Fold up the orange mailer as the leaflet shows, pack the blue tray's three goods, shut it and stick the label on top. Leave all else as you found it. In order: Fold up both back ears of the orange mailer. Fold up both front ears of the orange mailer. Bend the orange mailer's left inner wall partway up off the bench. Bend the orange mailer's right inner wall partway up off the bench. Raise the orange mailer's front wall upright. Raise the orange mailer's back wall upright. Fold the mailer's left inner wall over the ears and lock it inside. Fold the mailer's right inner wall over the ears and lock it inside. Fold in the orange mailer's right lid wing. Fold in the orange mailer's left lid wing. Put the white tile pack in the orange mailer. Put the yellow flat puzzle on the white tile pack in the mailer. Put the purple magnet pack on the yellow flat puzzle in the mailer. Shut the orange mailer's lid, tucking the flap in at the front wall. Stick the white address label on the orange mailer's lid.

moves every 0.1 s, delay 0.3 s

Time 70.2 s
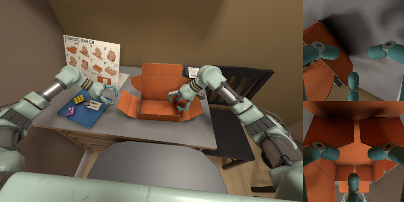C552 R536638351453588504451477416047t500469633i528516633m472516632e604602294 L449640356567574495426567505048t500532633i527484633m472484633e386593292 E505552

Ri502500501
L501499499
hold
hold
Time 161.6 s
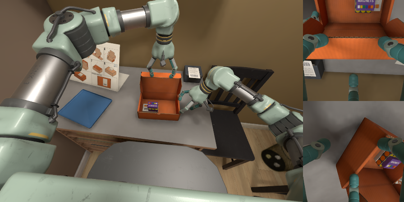C552 R549637346460592503409460506080t500452646i543525647m460524647e616591290 L514593366501600508410505456086t500550647i547476647m457475647e450538330 E505552

Ri498493501 L497520482498500501500i497498500
L497520482497500501500i497498500
L498520482497500500500
Rm497496500 L498521483497500500500
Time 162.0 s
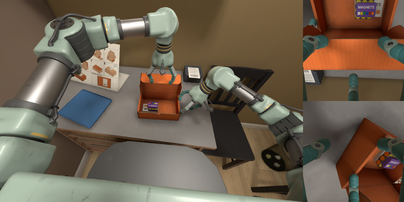C552 R549637346460592503409460506080t500452646i542525647m459524647e616591290 L514600362501600508410504456085t500550647i545475647m457475647e448541331 E505552

Ri498493500 L498522484497500501500i499500500
L497523484497500501500
L498524483i500501500
L497524483e496519501
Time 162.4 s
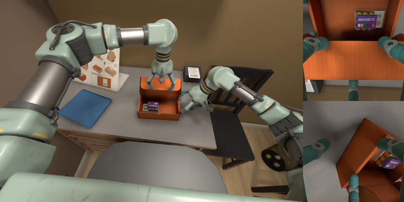C552 R549637346460592503409460506080t500452646i542525647m459524647e616591290 L514607355501600504410503456084t500550647i543473647m457475647e446545332 E505552

Ri498492501m497497501 L497525483
L497526483505500500500m501500499
R499510499 L497526483512500500500i499501499
L497527483517500499500m503502499
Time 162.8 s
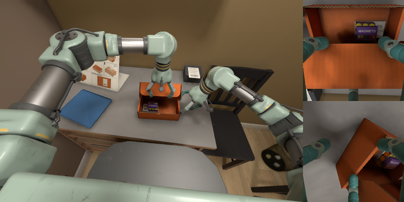C552 R549637346460592503409460506081t500452646i542525646m458524646e616591290 L513615350500600502410501456087t500551647i544474647m455474647e445550332 E505552

L497527484520500499500m504503500
L497527486521500499500m505503501
L498526489520500498500
Ri498491501 L499522493m506504501
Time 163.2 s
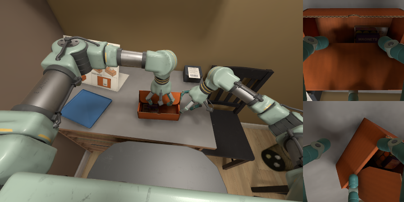C552 R549637346460592503409460506080t500452646i542525646m458524646e616591291 L513622345501599516410508456088t500551647i544475646m453473645e443553332 E505552

L499516497504500499500i498500501
Rm497498501 L499512499495500500500m507505501
L499509501489500501500t500498500m508505501
L499506502486500501500i498499500m506504501
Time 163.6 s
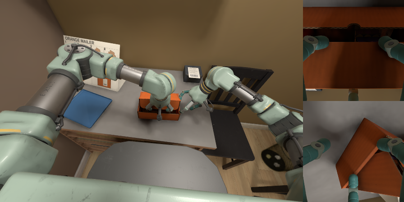C552 R549637347460592503409460506080t500452646i542525646m458524646e616591291 L513629343502593536411518459088t500551647i545476646m453473646e444558332 E505552

L499505502486500501500i498498500
L499504502489500501500m504502501
Li497498500
Lt500497500
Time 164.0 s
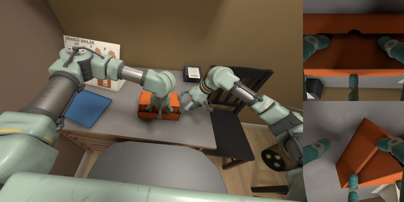C552 R549637347460592503409460506080t500452646i542524646m459523647e616591291 L513632342502596527411513457085t500551647i544476647m458476646e444560332 E505552

Rm497499501 Lm503501501
hold
Lt500496500i496498500m503501501
L498503500496500500500t500498500i498497500m501499501
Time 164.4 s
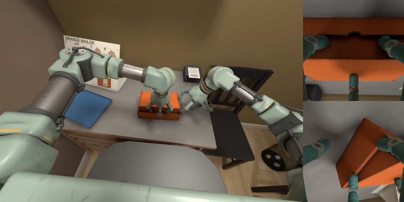C552 R549637347460592503409460506080t500452646i542524646m458523647e616591291 L513632342501598521410511457085t500552647i545475647m457476646e443560332 E505552

L498503497492500501500t500499500m500499501
Ri497491501 L498503494489500501500i499497500
L499503493488500501500m500500501
L499504492489500501500m501500501
Rm496499501 L499504491490500500500t500501500i500499499
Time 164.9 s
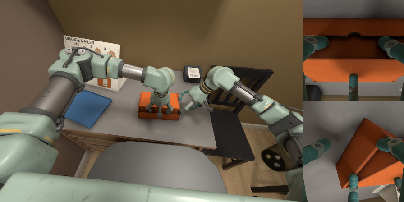C552 R549637347460592503409460506080t500452646i542524647m459524647e616591291 L513632342501598519411510456087t500551647i545474647m456475647e443560332 E505552

Ri496490500 L499505491491500500500i501501500m503501500
L499506493492500500500
Rm495500501 L499507495493500501500t500501500i502502500m504502499
L499509497494500501500i501501500m504502499
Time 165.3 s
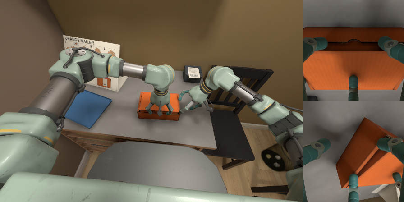C552 R549637346460591503409460506080t500452646i543525647m459524647e616591290 L512633338500600506410503456089t500551647i544472647m453472648e443561331 E505552

L499509497495500500500
L498507498496500500500m503502500
Lm504502501
L498506498
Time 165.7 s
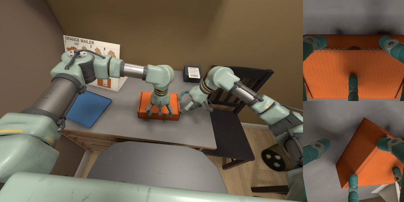C552 R549637346460592503409460506080t500452646i542524647m459523647e616591291 L512635337500600500410500455089t500552647i545474647m454473647e444562331 E505552

hold
Lm505503502
R500508499t500504500i494493500m502498500 L499503498t500496500i496502500m507504502
R504498498t500512500i489492500m510494500 L498489498t500488500i490506500m512507501
R508487497t500512500i489494500 L498474498i490506500m511507501e498485501
R510478497t500512500i489494500m510494500 L499464498t500488500i490506500m510506500
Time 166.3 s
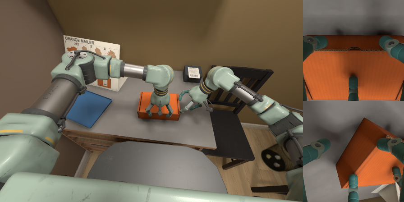C552 R549637347460592503409460506080t500452646i542524646m458524647e616591291 L512635337500600499410500456090t500552647i545474647m454473645e444563332 E505552

R509473497501499498500t500512500i489495500m511494500 L499462498t500488500i490506500m510506500
R507479497504496494500t500511500i490495500m511494500 L498474497501500500500t500489500i490506500m511506500
R506487499507492490500t500504499i494497499m507496499 L497485500503500500500t500491498i488507497m512507497
R504494502510489487500t500515494i481489491m520489491 L495494504504500500500t500497500i498501500m502501500
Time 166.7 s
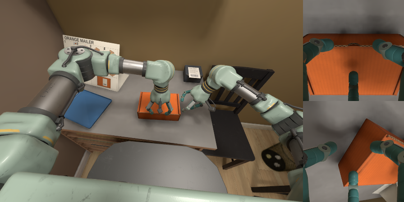C552 R551634345462592503408462506056t500465647i531518647m468518647e619587289 L512628335500600497410498455064t500539647i535480647m464480647e443556330 E505552

R503496504511488486500t500502499i497498499m503498499 L493498508504500500500t500493498i493504498m507504498
R503497505512488486500t500512496i486491494m515492494 L490498512504500500500t500484494i482510492m518510492
R504497505512488485500t500494503i506503504m494503504 L488498514505500499500t500497499i496503499m504503499
R504497505512488485500i506504503m494503503 L486497516505500499500t500506502i505497502m495497502
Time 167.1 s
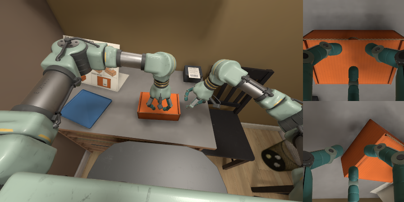C552 R554630346472596507404472495025t500479644i517510643m483510643e618584291 L511623337500600500410500456043t500529646i525485646m474485646e442554331 E505552

R504497506512487485500m491505504 L485498518505500499500
R504497507512487485500i505503502 L482498522505500500500
R505497508512487486500 L481499525505500500500
R505498509512488486500 L479499528505500500500
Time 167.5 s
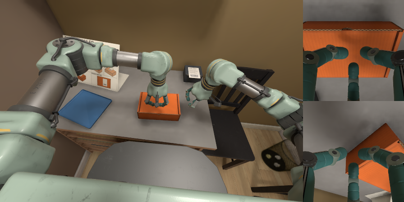C552 R556629348486597518403490479029t500476646i519511645m481511645e617583293 L508622342500600505410503456033t500526645i521488645m479488645e438553330 E505552

R506498510512488486500 L477499530505500500500
R505498511512488485500 L475499533505500500500
R506498511512488485500 L475498532505500500500
R505498512512488485500 L481498525
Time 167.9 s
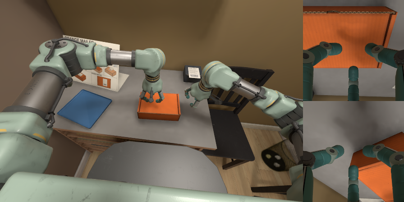C552 R559629351499595530407510464035t500474646i522513646m478512646e616583294 L502622351501599510410505456043t500529647i525485646m474485646e432554329 E505552

R506498513512488486500e495512499 L489498514
R506499514512488486500 L496499505
R507499514512488486500
R507499515512488485500
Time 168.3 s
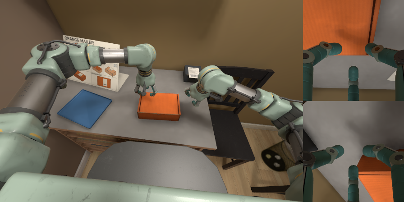C552 R561628356509590544416531455035t500474646i522513646m478512646e615585294 L495622361501599515410507456043t500529647i525485646m474485646e428556328 E505552

R507499515512488485500
R507499516512487485500
R508499517512487486500
R508499518512487486500
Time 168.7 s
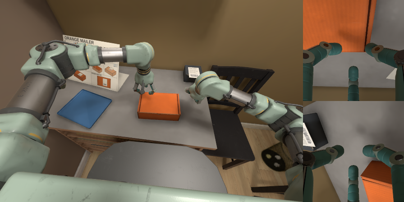C552 R563628361515582555428548450035t500474646i522513646m478512646e614588293 L494622362501599515410507456043t500529647i525485646m474485646e428556328 E505552

R508500519512488486500
R508499520513488485500
R508500520513488485500
R508499520513487485500
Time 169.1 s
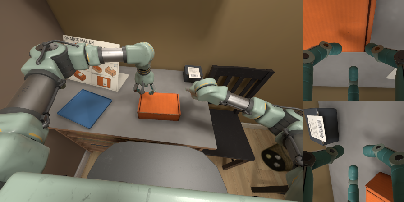C552 R566628367519570568445565448035t500474646i522513646m478512646e615590291 L494622362500599515410507456043t500529647i525485646m474485646e428556328 E505552

R508499521512487486500
R509499522512488486500
R509499523512488486500
R509500523512488486500
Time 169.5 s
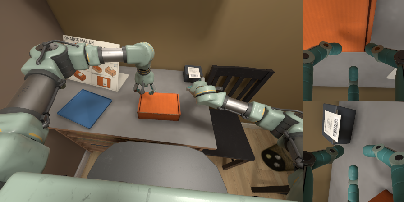C552 R569628376519554582468582453035t500474646i522513646m478513646e617590289 L494622362500599515410507456043t500529647i525485646m474485646e428556328 E505552

R508502524511489487500
R507513525508492491500
R505524527
R503527522
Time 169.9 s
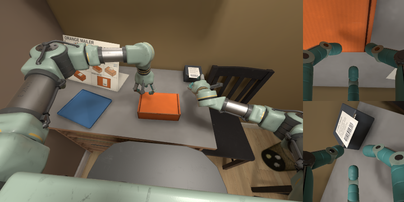C552 R572628384514540591488592462035t500474646i522513646m478513646e618590288 L494622362500599515410507456043t500529647i525485646m474485646e428556328 E505552

R501521516
R500511508
hold
hold
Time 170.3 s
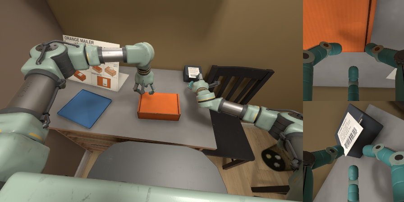C552 R574634392512534593495594466035t500474646i522513646m478513646e615592290 L494622362500599515410507456043t500529647i525485646m474485646e428556328 E505552

hold
hold
hold
R499498499
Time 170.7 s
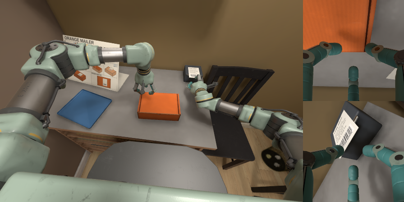C552 R574637395512534593495594466035t500474646i522513646m478513646e613593291 L494622362500599515410507456043t500529647i525485646m474485646e428556328 E505552

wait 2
R501499510500499499500t500504500i496498500m504498500
R503501520
R504501525t500504500i496498500
R503501522t500504500i496497500m504498500
R502499516t500504500i496497500m504498500
R501497511t500504500i496497500m504498500
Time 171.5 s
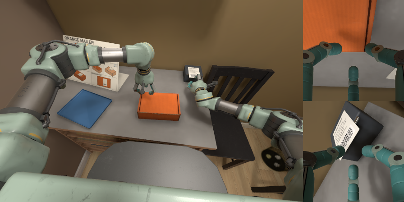C552 R575638398511534593496594466030t500477646i520511647m480511646e612593293 L494622362500599515410507456043t500529647i525485646m474485646e428556329 E505552

Rt500504500i495498500m504498500
R500497502t500504500i495498500m504498500
Rt500504500i495498500m504498500
R499498499t500504500i495497500m504497500
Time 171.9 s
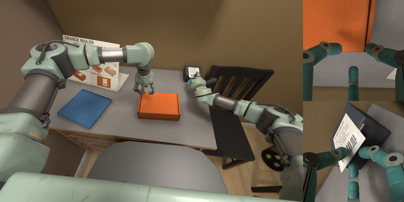C552 R576638404511534593496594466020t500482646i515509647m484509646e608592296 L494622362500599515410507456043t500529647i525485646m474485646e428556328 E505552

Rt500504500i495497500m504497500
Rt500504500i495497500m504497500
Rt500504501i495497500m505497500
Rt500502500m505498500
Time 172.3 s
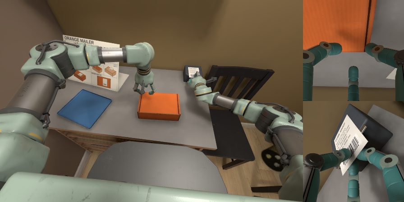C552 R576638405511534593496594466009t500487646i510506647m489506647e608592296 L494622362500599515410507456043t500529647i525485646m474485646e428556328 E505552

Rt500499500m505497500
Rt500513493i483490488m516491489
R499498498t500525484i470482473m529483474
R498497494t500533475i462478457m536479459
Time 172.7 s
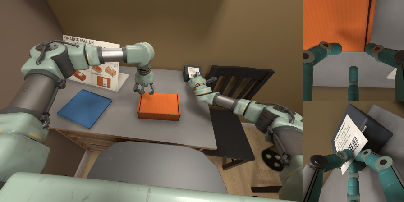C552 R576638405511534593496594466002t500489647i507504648m492505648e608592296 L494622362500599515410507456043t500529647i525485646m474485646e428556328 E505552

R498495489i463479459m535480461
R497494483t500532476i462479459m535480461
R496491477
R497487476t500531476i463480461
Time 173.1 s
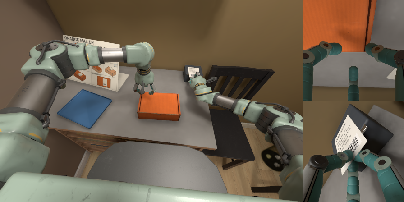C552 R576637405511534593496594466000t500492646i505502646m495502646e608592296 L494622362500599515410507456043t500529647i525485646m474485646e428556328 E505552

R497484476m535481462e513493492
R497480475
R496471474
R497459473 L499499499
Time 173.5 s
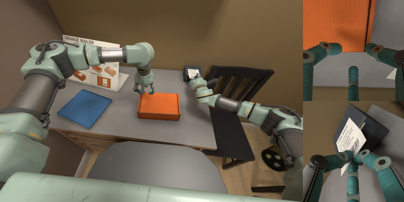C552 R575634398511534593496594466000t500492646i504502646m495502645e613591293 L494622362500599515410507456043t500529647i525485646m474485646e428556329 E505552

R495457471500499500500
R491468467t500530477
R486483461500498500500t500530478m535480462
R481493453i463478460
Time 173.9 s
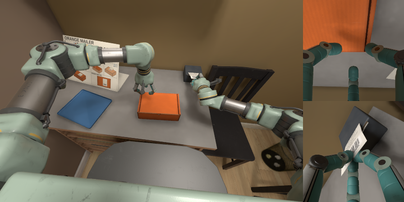C552 R574625389511534593496594466000t500493645i504502646m495502646e620586288 L494622362500599515410507456043t500529647i525485646m474485646e428556328 E505552

R476497445500498500500
R472499439e502517487
R470499437501498500500
R468499438501498500500t500529478
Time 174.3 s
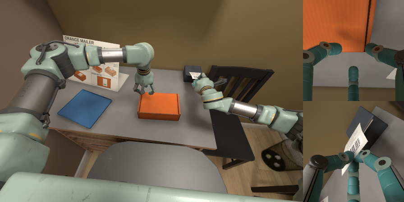C552 R570619379510534593497594466000t500493645i504503646m495503646e623587285 L494622362500599515410507456043t500529647i525485646m474485646e428556329 E505552

R468499444
R469499452500498500500
R466499463
R458499474
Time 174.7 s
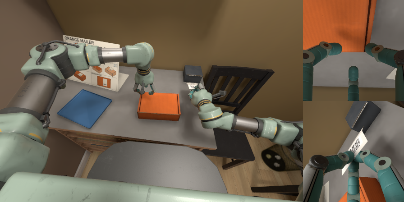C552 R561619358507534594497594466000t500493645i504503646m495503646e623593280 L494622362500599515410507456043t500529647i525485646m474485646e428556329 E505552

R448499485e449538518
R439499493e436538522
R437500497e433534521
R441500499
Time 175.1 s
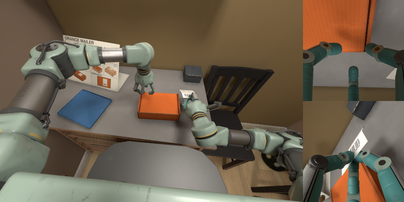C552 R550619345506534594498594466000t500493645i504503646m495503646e615604280 L494622362500599515410507456043t500529647i525485646m474485646e428556329 E505552

R449501499
R457501499
R468501499
hold
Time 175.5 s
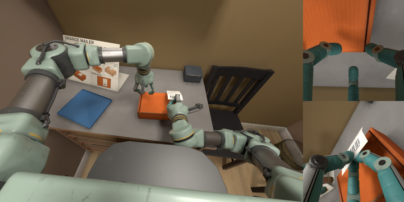C552 R530619343506534594498594466000t500493645i504503646m495503646e594617286 L494622362500599515410507456043t500529647i525485646m474485646e428556329 E505552

R493500499
hold
hold
hold
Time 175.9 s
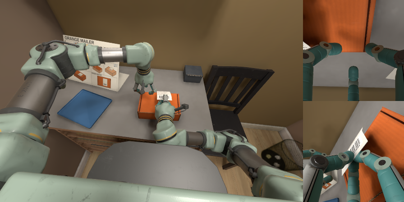C552 R518620343506534594498594466000t500493645i504503646m495503646e581622287 L494622362501599515410507456043t500529647i525485646m474485646e428556329 E505552

hold
hold
hold
R501499499
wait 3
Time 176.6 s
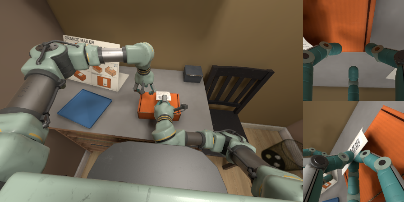C552 R518620343506534594498594466000t500493645i504503646m495503646e581622287 L494622362501599515410507456043t500529647i525485646m474485646e428556329 E505552

R500505498 L521501504
R500512498500501500500 L540503508
R500517497 L552505509
R501518497 L549506508
R500517495 L539507504
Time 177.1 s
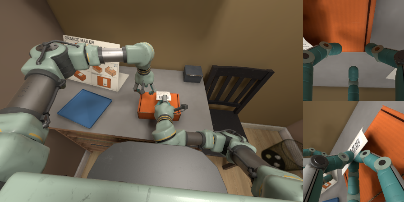C552 R518621343506534594498594466000t500493645i504503646m495503646e581621287 L495622362501599515411507456043t500529647i525485646m474485646e429556329 E505552

R499516493 L529508501501500499500
R499514493 L522509499
R498512493499500500500 L517511499
R499510495498501500500e501500500 L513512499
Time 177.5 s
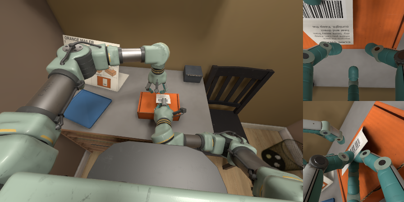C552 R518628342507534594498594466000t500493645i504503646m495503646e581623285 L512625366500599515410507456043t500529647i525485646m474485646e448558331 E505552

R500508496497501500500 L509512499
R500504497497500500500 L505512499
L502513499
L500514499
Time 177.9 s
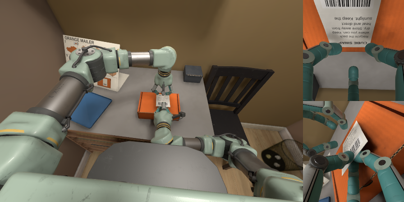C552 R518632340507535593497594465000t500493645i504503646m495503646e582624284 L518629366501599515411508456043t500529647i525485646m474485646e452561331 E505552

R499499499 L499513499
L499508499
hold
hold
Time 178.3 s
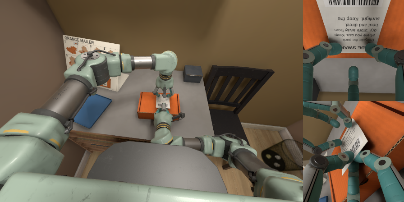C552 R518633340507538592497593463000t500493645i504503646m495503646e582624284 L519634366501599516410508456043t500529646i525485646m474485646e454565330 E505552

Lt500501501i500500501
Rt500521486i472483473m527484475 Lm501501500
Rt500505496i491494491m508495492 Lt500496499i495503499m506503498
Rt500493501i507504499m493504500 Lt500492498i490506497m511506496
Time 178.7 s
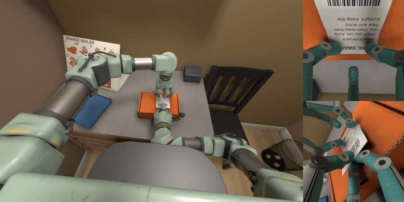C552 R518633340507538592498593463000t500493645i504503646m495503646e582624285 L519634367501599515410508456043t500529646i525485646m474485646e455565331 E505552

Rt500491502i509505500m492504501 Lt500491497i489507496m511507496
R500498499t500491503 Lt500494499i493504498m506504498
Rt500495502i508504503m495502502 Lt500507503i508496503m492495503
Rt500499501i506502502 Lt500512505
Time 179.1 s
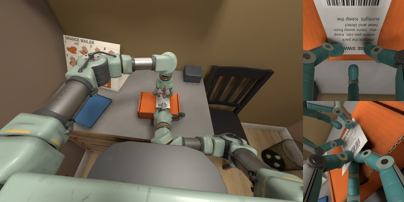C552 R518633340507538592497593462002t500490645i506504645m492505645e582623285 L519634366501599515410507456031t500525644i520488644m481489644e455565331 E505552

Rt500501500 Lt500514505i511494503
Ri505501501 Lt500514505i510494503
Lt500515505i509494504
R500498496 Lt500515504i509495503
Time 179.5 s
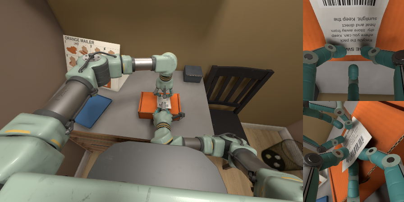C552 R517633340507538592497593463015t500484647i513508647m487508647e582624285 L520634366501599516410508456031t500522644i519489644m477487646e455565331 E505552

R499498493501500500500i503500501 Lt500515504i508495503
R499497487 Lt500514504i508495503
R499498481502500500500i502499500 Lt500514504
R498497477503500500500i501498499
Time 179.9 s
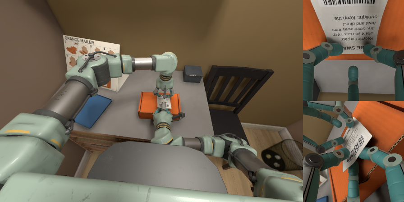C552 R518633340507537592497593463016t500484647i515509647m486508647e582624285 L520634367501599516410508456040t500527646i524486646m475485646e455565331 E505552

R497497476504501500500i499498498
R499498482504501500500i497499499 Lt500509502
R503498487505500499500
R518497493504500499500 Lt500508502i503497501
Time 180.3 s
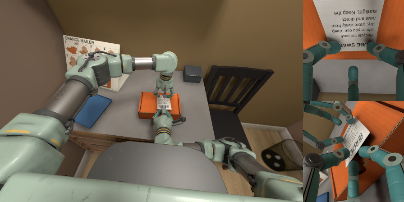C552 R517632334507534594497594466017t500484647i516508647m486508647e581627281 L520634367501599516410508456046t500532647i528484647m475485646e455565331 E505552

R534496498503500499500
R548496507502500500500 Lt500507501i502497501
R552497514e557466505 Li502498501
R545498518e549465508 Lt500506501
